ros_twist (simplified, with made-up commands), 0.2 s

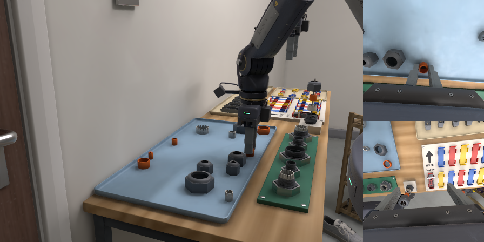R 372 -404 1056, 1 0 -100, 0 -100 0, 110. L 416 -24 848, 1 0 -100, 0 -100 0, 22. Base. Camera 240 806 1164, 39 -88 -28, -91 -41 -1

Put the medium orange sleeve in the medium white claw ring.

right_twist: {linear: {x: 0.000, y: 0.000, z: 0.000}, angular: {x: 0.00, y: 0.00, z: 0.00}}
right_gripper: {position: 0.110}
left_twist: {linear: {x: -0.002, y: 0.004, z: 0.043}, angular: {x: 0.00, y: 0.00, z: 0.00}}
left_gripper: {position: 0.016}
cmd_vel: {linear: {x: 0.000, y: 0.000}, angular: {z: 0.00}}
